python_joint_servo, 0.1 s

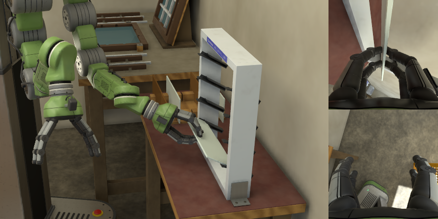R joints 56 -34 62 102 126 130 -145, 271 -532 943, 15 -42 -89, -79 -59 15, 126, tips 18 -74 147, 18 74 147, -18 74 147, -18 -74 147. L joints -54 23 -3 73 107 61 61, 581 -210 851, 91 -12 -40, 42 16 89, 0, tips 18 7 146, 18 -8 146, -18 -7 146, -18 7 146. Torso joints 687. Base. Camera 636 -1527 1557, -11 90 -43, 99 12 0
right.servo_j([0.980, -0.598, 1.077, 1.785, 2.202, 2.274, -2.528])
right.gripper.move(0.126)
right.move_thumb(0.018, -0.074, 0.147)
right.move_index(0.018, 0.074, 0.147)
right.move_middle(-0.018, 0.074, 0.147)
right.move_ring(-0.018, -0.074, 0.147)
left.servo_j([-0.943, 0.397, -0.046, 1.274, 1.863, 1.071, 1.072])
left.gripper.move(0.000)
left.move_thumb(0.018, 0.007, 0.146)
left.move_index(0.018, -0.008, 0.146)
left.move_middle(-0.018, -0.007, 0.146)
left.move_ring(-0.018, 0.007, 0.146)
torso.move(0.687)
base.move(0.000, 0.000, 0.000)

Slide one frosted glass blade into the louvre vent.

left.servo_j([-0.904, 0.430, -0.066, 1.215, 1.868, 1.000, 1.118])
left.move_thumb(0.018, -0.013, 0.133)
left.move_index(0.018, 0.024, 0.126)
left.move_middle(-0.018, 0.023, 0.126)
left.move_ring(-0.018, -0.023, 0.127)
